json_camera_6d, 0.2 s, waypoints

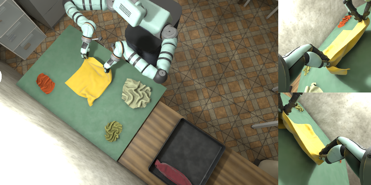R -356 -240 1245, -10 46 88, -41 79 -46, 0, tips 11 31 104, 18 40 105, 6 41 104. L -209 -148 1221, -16 41 90, 69 -61 40, 0, tips 12 -34 105, 19 -43 106, 4 -40 105. Base. Camera 1245, -1 -25 -97
{"right": {"position": [-0.356, -0.240, 1.245], "rotation": [0.907, 0.406, -0.112, -0.410, 0.790, -0.456], "gripper": 0.000, "thumb": [0.011, 0.031, 0.104], "index": [0.018, 0.040, 0.105], "middle": [0.006, 0.041, 0.104]}, "left": {"position": [-0.209, -0.148, 1.221], "rotation": [-0.710, -0.679, 0.184, 0.685, -0.608, 0.402], "gripper": 0.000, "thumb": [0.012, -0.034, 0.105], "index": [0.019, -0.043, 0.106], "middle": [0.004, -0.040, 0.105]}, "base": [0.000, 0.000, 0.000]}

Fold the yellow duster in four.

{"right": {"position": [-0.352, -0.248, 1.265], "rotation": [0.907, 0.406, -0.110, -0.414, 0.811, -0.413], "gripper": 0.000, "thumb": [0.017, 0.063, 0.086], "index": [0.015, 0.018, 0.092], "middle": [0.004, 0.031, 0.098]}, "left": {"position": [-0.204, -0.157, 1.240], "rotation": [-0.710, -0.681, 0.179, 0.691, -0.626, 0.362], "gripper": 0.000, "thumb": [0.017, -0.071, 0.084], "index": [0.015, -0.018, 0.092], "middle": [0.004, -0.030, 0.098]}, "base": [0.000, 0.000, 0.000]}
